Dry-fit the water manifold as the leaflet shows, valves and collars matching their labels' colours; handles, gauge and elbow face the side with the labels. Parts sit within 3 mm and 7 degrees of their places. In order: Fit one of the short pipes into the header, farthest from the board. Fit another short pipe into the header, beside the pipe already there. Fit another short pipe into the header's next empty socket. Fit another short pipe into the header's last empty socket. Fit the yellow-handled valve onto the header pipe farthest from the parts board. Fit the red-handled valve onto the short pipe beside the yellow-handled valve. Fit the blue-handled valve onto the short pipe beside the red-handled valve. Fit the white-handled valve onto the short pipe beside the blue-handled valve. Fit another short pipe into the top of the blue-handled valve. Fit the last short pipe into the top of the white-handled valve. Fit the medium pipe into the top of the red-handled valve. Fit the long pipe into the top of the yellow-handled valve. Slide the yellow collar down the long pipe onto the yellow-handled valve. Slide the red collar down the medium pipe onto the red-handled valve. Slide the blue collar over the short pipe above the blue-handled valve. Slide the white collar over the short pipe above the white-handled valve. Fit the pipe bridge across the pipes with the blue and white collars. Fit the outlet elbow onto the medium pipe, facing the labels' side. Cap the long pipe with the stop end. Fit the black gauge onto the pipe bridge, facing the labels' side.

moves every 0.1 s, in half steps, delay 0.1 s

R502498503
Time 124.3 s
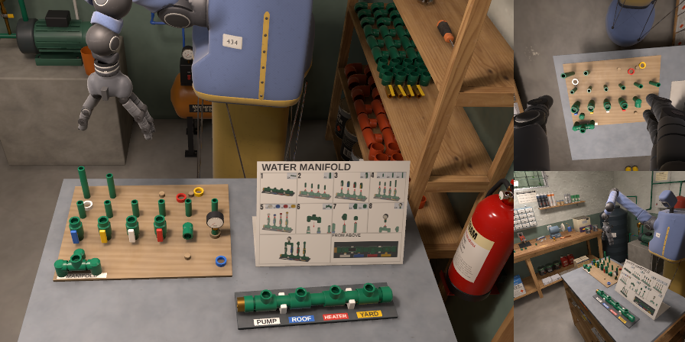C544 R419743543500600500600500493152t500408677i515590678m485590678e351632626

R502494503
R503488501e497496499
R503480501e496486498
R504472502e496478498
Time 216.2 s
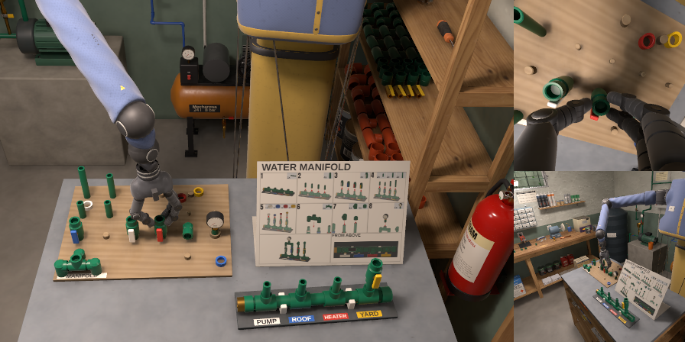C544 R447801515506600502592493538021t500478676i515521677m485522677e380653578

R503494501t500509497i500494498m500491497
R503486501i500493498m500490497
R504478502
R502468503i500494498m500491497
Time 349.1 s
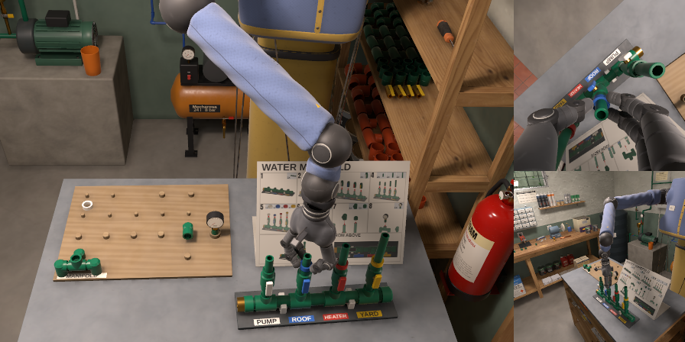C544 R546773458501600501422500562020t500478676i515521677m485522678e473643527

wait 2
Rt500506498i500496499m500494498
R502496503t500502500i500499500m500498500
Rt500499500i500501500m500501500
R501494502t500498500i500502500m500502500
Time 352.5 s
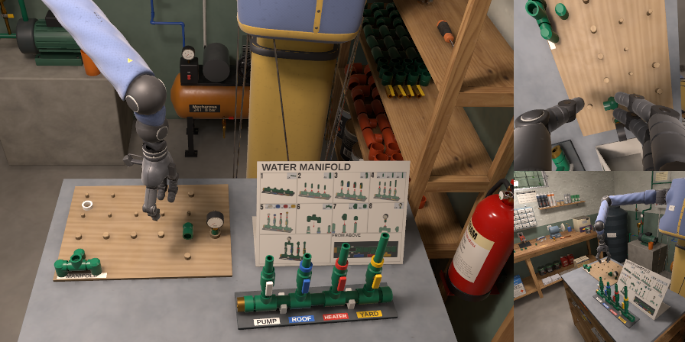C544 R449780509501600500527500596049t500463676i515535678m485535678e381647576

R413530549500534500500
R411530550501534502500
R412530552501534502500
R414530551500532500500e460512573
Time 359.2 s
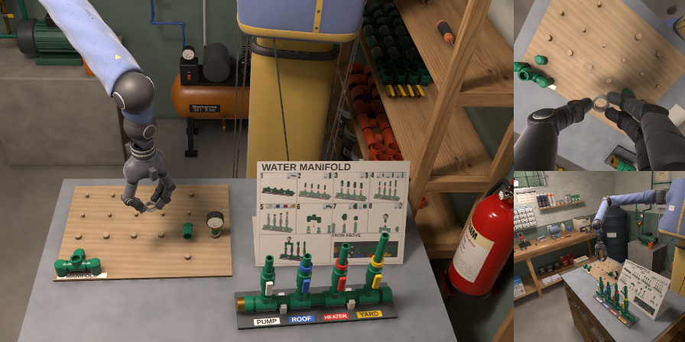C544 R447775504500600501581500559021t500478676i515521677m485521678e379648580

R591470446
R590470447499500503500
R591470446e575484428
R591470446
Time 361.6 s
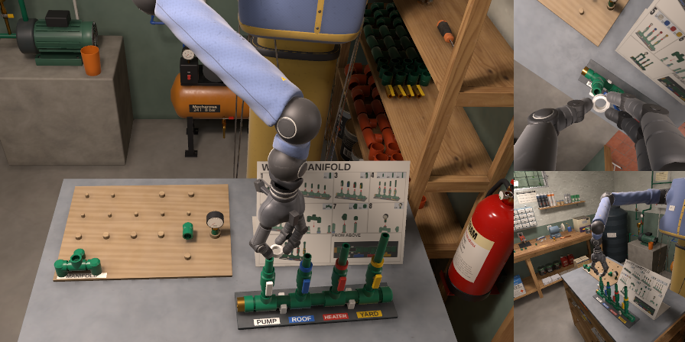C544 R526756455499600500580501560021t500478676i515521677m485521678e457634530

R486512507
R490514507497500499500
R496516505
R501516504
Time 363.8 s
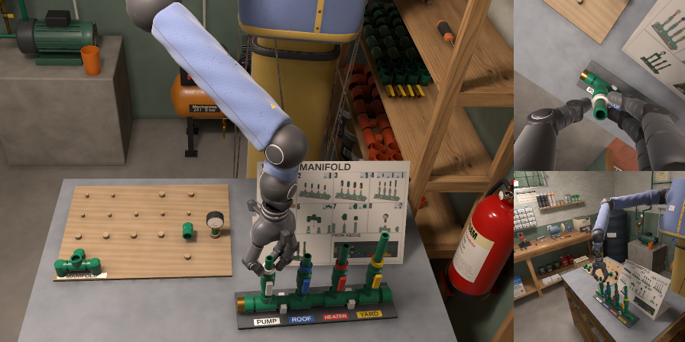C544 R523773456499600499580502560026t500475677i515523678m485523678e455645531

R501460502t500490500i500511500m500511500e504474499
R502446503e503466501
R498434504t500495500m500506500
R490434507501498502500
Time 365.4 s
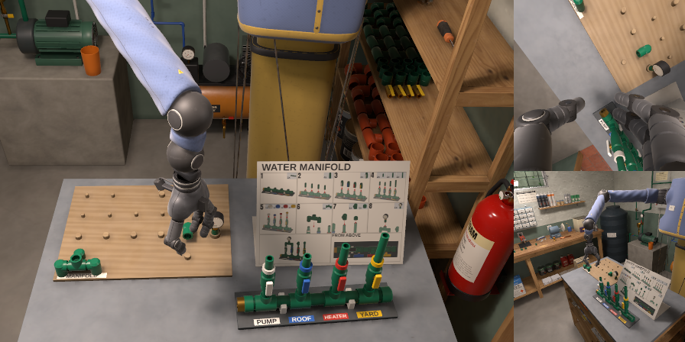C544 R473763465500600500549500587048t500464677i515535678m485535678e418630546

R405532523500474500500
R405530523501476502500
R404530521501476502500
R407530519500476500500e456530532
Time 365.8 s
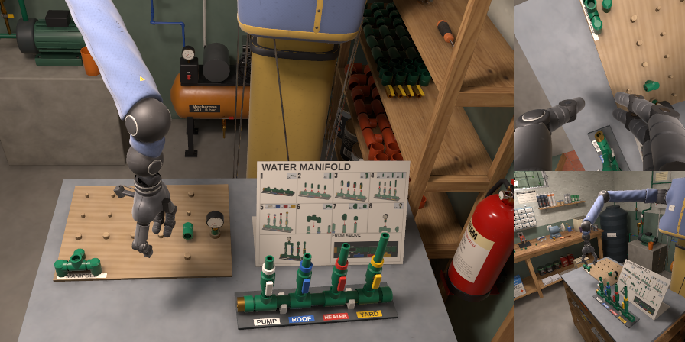C544 R451770470500600501531499595048t500464677i515535678m485535678e407632554

R405532523500476500500e458536531
R405530523503474501500e463532527
R405528520501474502500e467540527
R405536523501476502500
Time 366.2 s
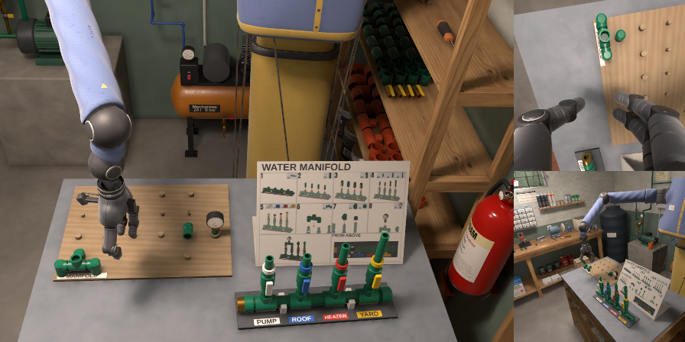C544 R429778474500600503511497599048t500464677i515535678m485535678e397637561

R406534522500476500500
R410534520500476500500
R415538521500482500500e477546520
R431534515498488501500e482546517
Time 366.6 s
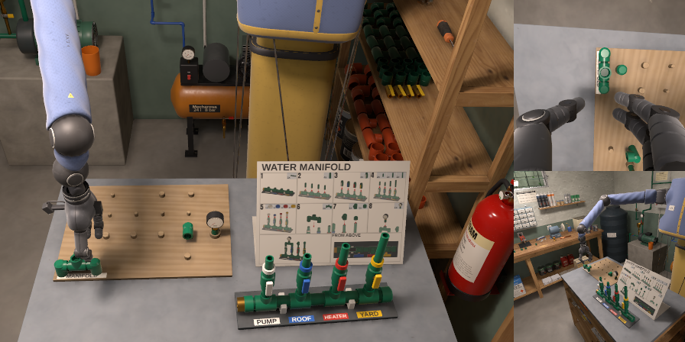C544 R408787477500600503493497600048t500464677i515535678m485535678e390643567

R450532515499494503500e494536506
R471524507e505526497
R489514505
hold
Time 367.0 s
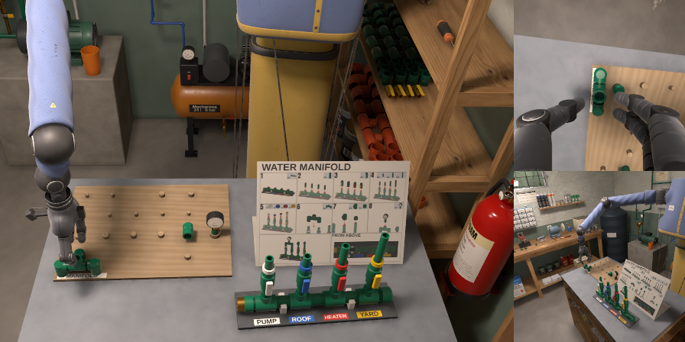C544 R398794480499600504489496599048t500464677i515535678m485535678e387649570

hold
hold
R501508502t500504500i500496500m500496500
R501520502t500505500m500495500
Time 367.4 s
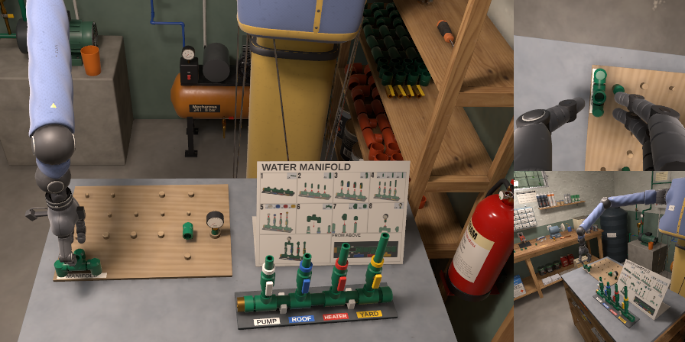C544 R398794480499600503489497599048t500464677i515535678m485535678e387650570

R501526502t500505500i500496500
R501524502t500501500i500500501m500500501
R502524503t500506498i500495499m500496499
R502520503t500501500i500497500m500498500
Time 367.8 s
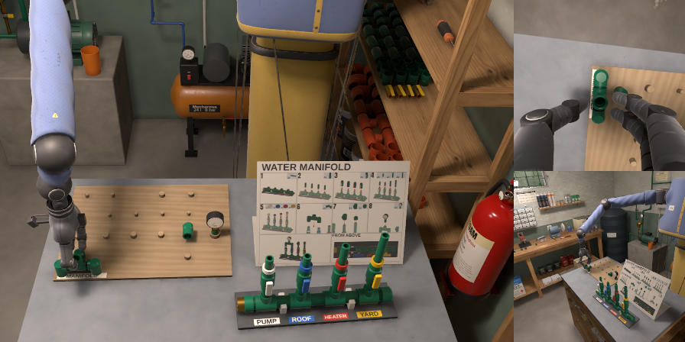C544 R398801479499600504489496599040t500468677i515531678m485531678e388653569

R502514503t500505499i500496499m500495499
R503508501t500498501i500501501m500501501
Rt500499501i500500501m500500501
hold
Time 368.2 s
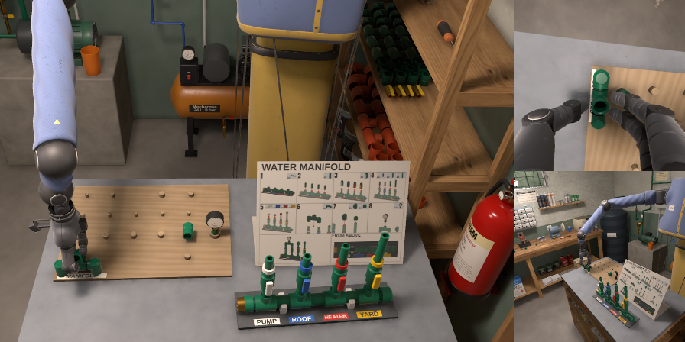C544 R398804479499600504489496599034t500471676i515529678m485528678e389656568

R502496503
hold
Rt500505500i500495500m500495500
Rt500506500i500494500m500494500
Ri500494500m500494500
Rt500503499i500497499m500497499
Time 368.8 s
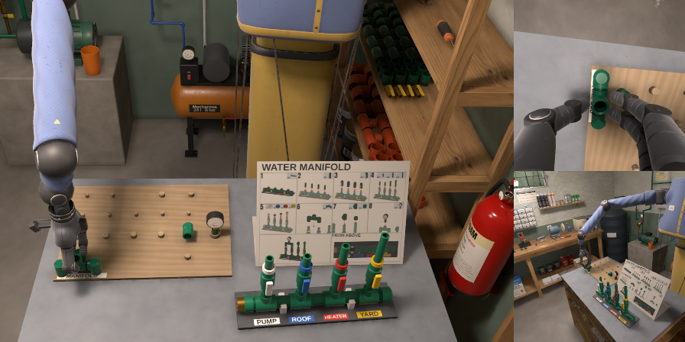C544 R398804480499600503489497599029t500474677i515525679m485525679e389656568

Rt500511496i500491497m500491497
Rt500518493i500487495m500486495
Rt500514495i500489496m500489496
R501488502t500512496i500490497
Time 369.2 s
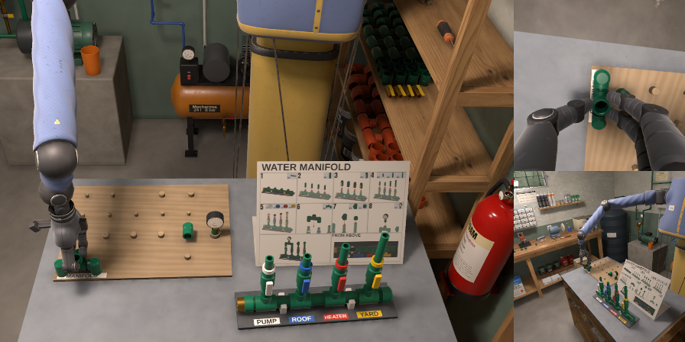C544 R398804480499600503489497599019t500479675i515520677m485520678e389656568

R501480502t500511496i500491497m500490497
R504470502t500510496m500491497
R504464502t500510497i500492498
R501462502m500492498
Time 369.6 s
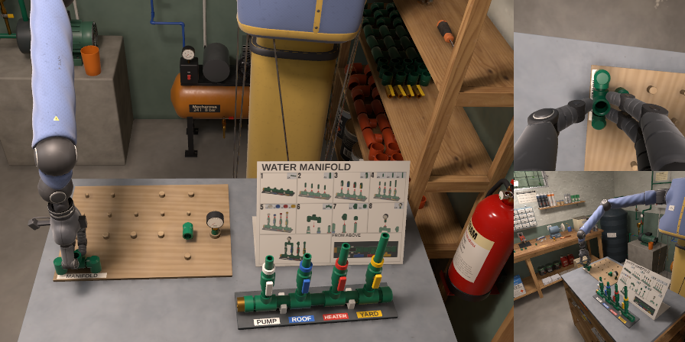C544 R398801480499600503489497599019t500479676i515520677m485520677e388654569

R502464503t500509497
R504468502i500493498
R503476501t500508497i500494498m500493498
R502486503t500506498i500495498m500494498
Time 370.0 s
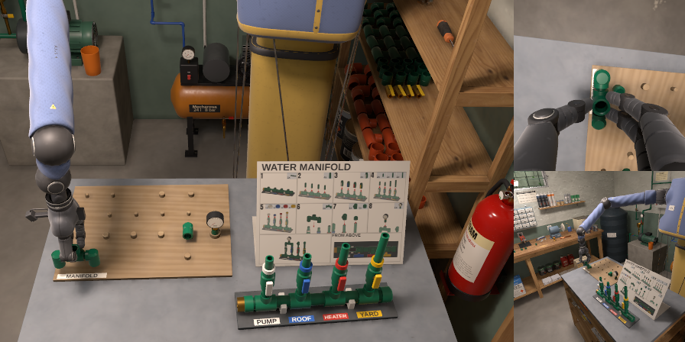C544 R398794479499600503489497599019t500479676i515520678m485520678e386650571

Rt500505498m500495498
Ri500496498
Ri500496499m500496499
R504494502t500507498m500495499
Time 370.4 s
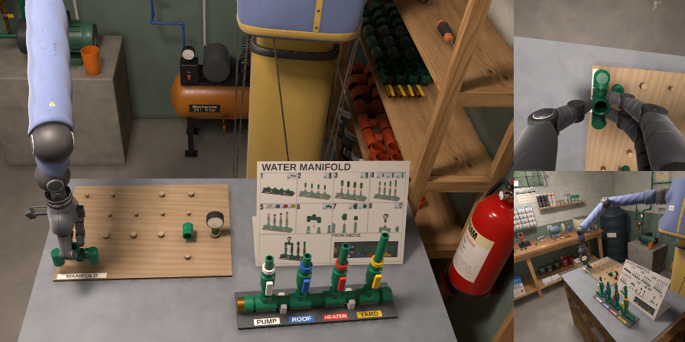C544 R398793480499600503489497599020t500478676i515520677m485520678e386649571

R508480502t500508497i500495498m500494498
R519462499i500494498
R544450497t500507498e509478489
R567446496e515476483
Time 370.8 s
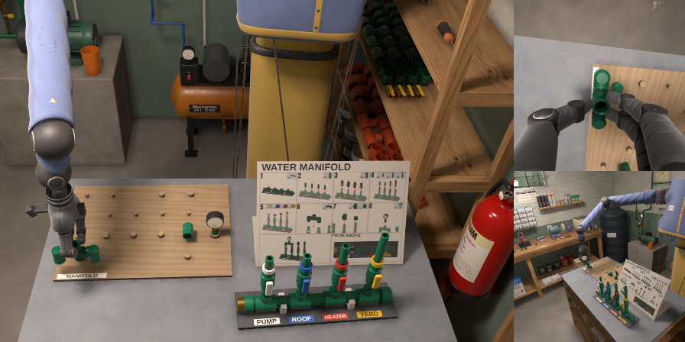C544 R400789479499600503489497599019t500478676i515520677m485520678e386647571

R588448494e520480477
R599452489e528482469
R606460489e534488465
R606462489502500499500t500506498i500495499m500495498e536488464
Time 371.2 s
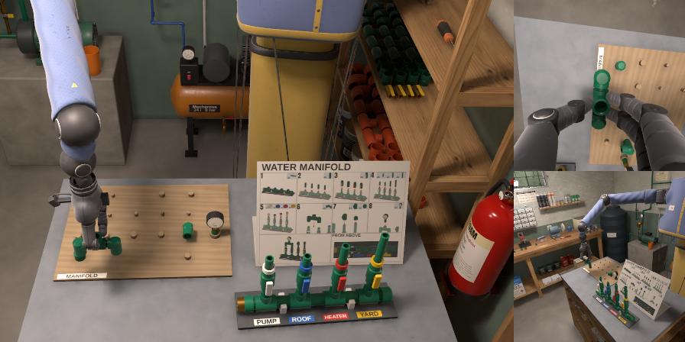C544 R417779478499600503489497599019t500478676i515520677m485520678e389641568

R605466492i500496499
R607466491
R608470492m500495499
R607470491
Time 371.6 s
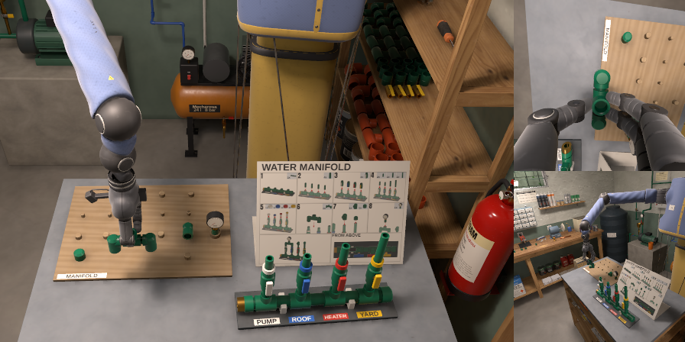C544 R441772475499600503489497599020t500478676i515520678m485520678e397638561

R609468490e556490458
R609470490502498499500
R609468490t500505498
R607466491m500496499
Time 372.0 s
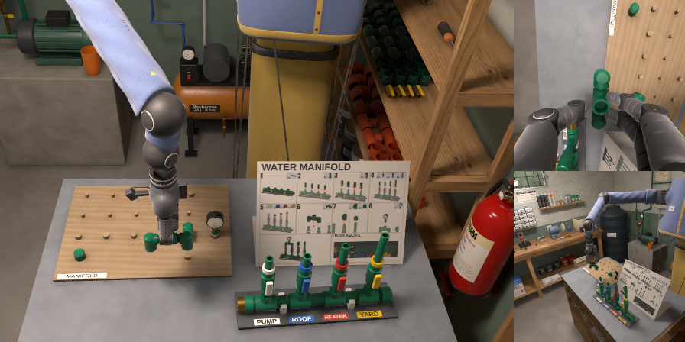C544 R464766473499600504489496599020t500478676i515520678m485520678e408636552

R608470492t500504499i500497499
R607470491
R610470491e576486459
R609468490t500505498e586464459
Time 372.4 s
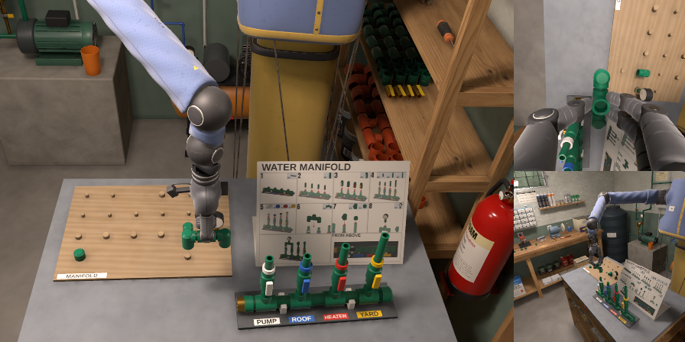C544 R488759471499600504489496599020t500478676i515520678m485520678e421634544

R607468491e588466463
R607468491t500504499m500497499
R607468491
R603470491m500496498
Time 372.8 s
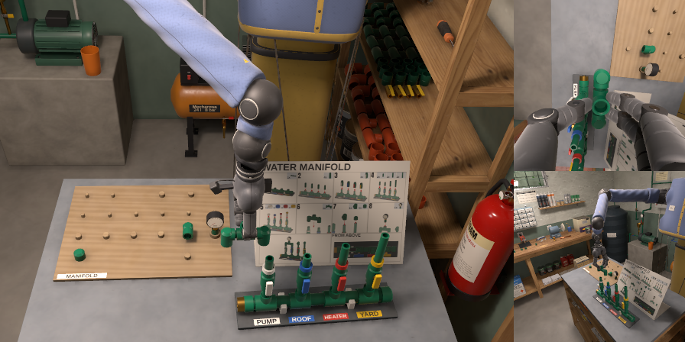C544 R512753468499600504489496599020t500478676i515520678m485520678e440627536

R598472492t500505498
R592474494m500497499e579496478
R572480495e568480486
R551484497m500496499e555472492
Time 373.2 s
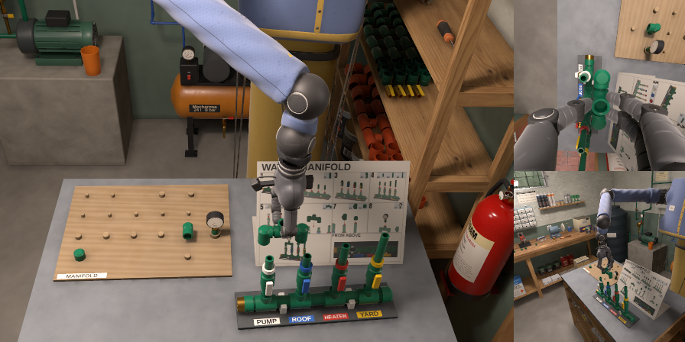C544 R533748466499600504489496599020t500478676i515520678m485520678e456626532

R524488500t500506498i500496499m500495498e531484496
R507494503
Ri500495499
hold
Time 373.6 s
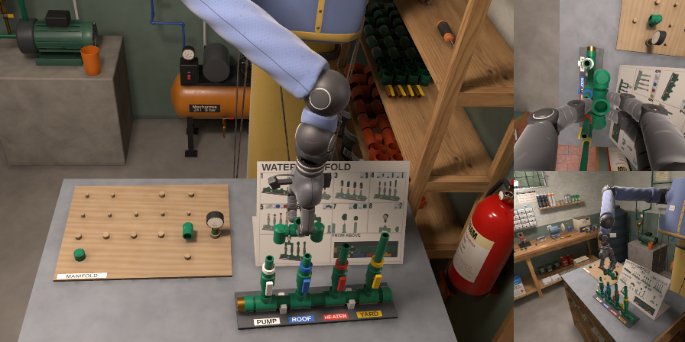C544 R539746466499600504489496599020t500478676i515520678m485520678e463621531

R502498499
R498498489
R491500480
R484504472501498502500
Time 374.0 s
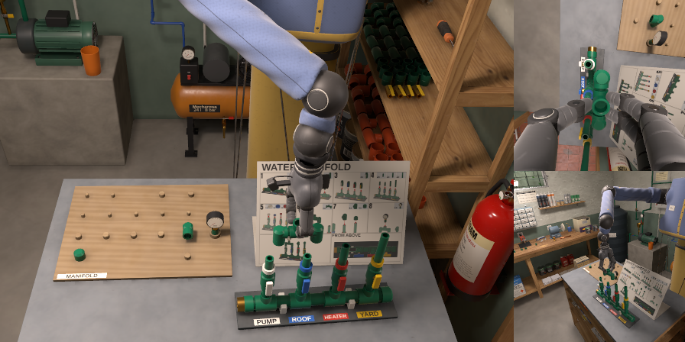C544 R539746464500600504488496599020t500478676i515520678m485520678e463621531

R482510469
R486512476i500496499m500496499
R492514484
R496512493
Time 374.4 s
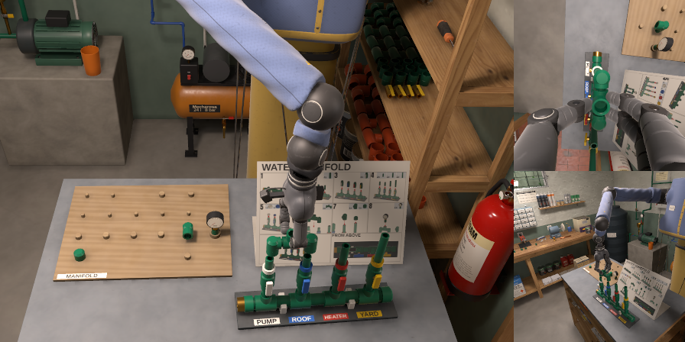C544 R535749458499600505488495599020t500478676i515520678m485520678e466624530

R500512500t500505499
R502512503
R502512503
R502512503t500504499i500497499m500496499
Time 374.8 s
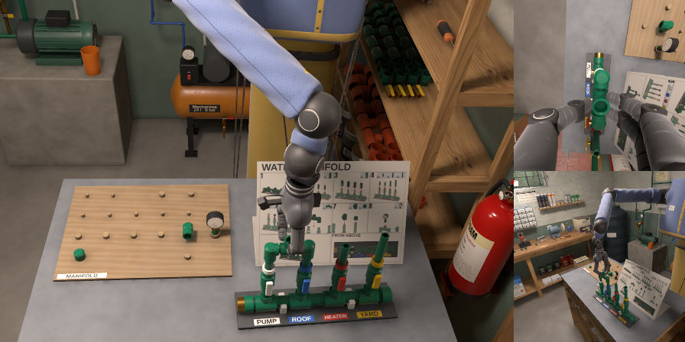C544 R534752457499600505488495599020t500478676i515520678m485520678e467626530

R502514503m500497500
R504514502t500503499i500498499m500498500
R504512502t500502499i500499499
R502506503m500499499
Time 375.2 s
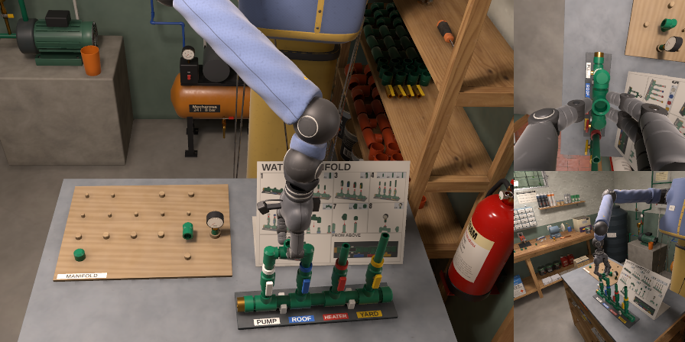C544 R534756457499600505488495599020t500478677i515520678m485521678e467628529

Rt500501500
R501500502t500503499i500498500m500498499
Rt500505498i500496499m500495499
Rt500507498i500495499
Rt500505499i500496499m500496499
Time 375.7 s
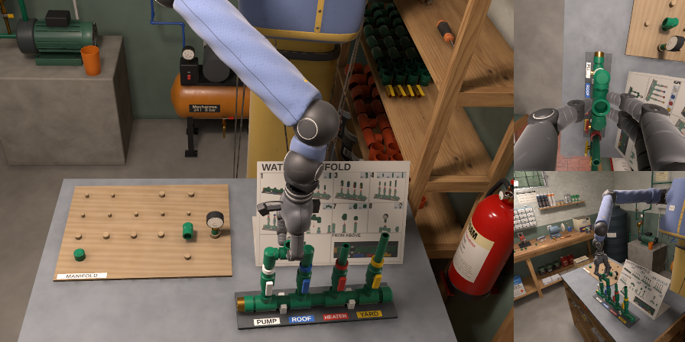C544 R534757457499600505488495599020t500478676i515521678m485521678e467629529

Rt500501500i500499500m500499500
Rt500499500i500501500m500501500
R501496502t500497500i500503500m500503500
R501494502t500496500i500504500m500504500
R502486503t500495500i500505500m500505500
R502478503t500489500i500512500m500512500
R501464504t500490500
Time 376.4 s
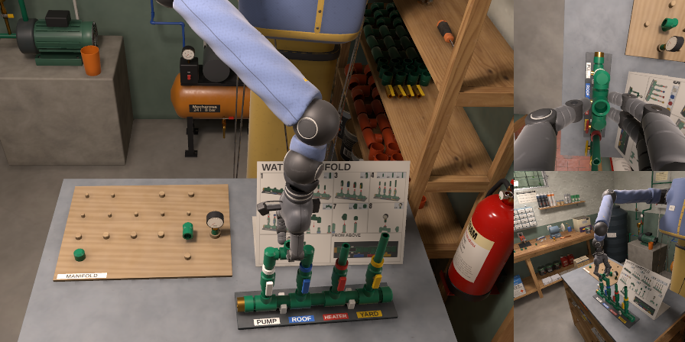C544 R534756457499600505488495599028t500474677i515524678m485524678e467628529

R498452508500498500500
R490452514500496500500
R480460523501492502500e480472509
R467482537501484502500e467474512
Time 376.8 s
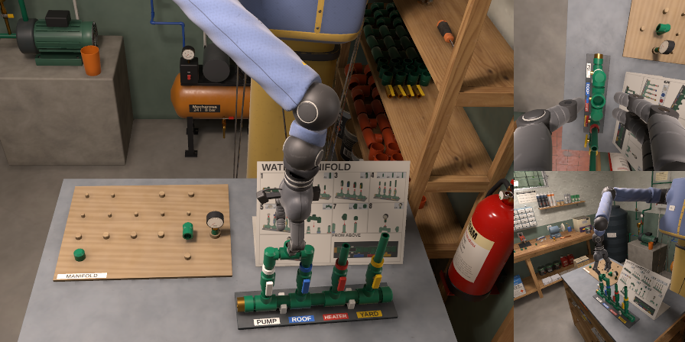C544 R533747458499600504486496599048t500464677i515534678m485534678e463623531

R454500546500478500500
R443518555502474499500
R438532561502470499500
R437544564500466500500
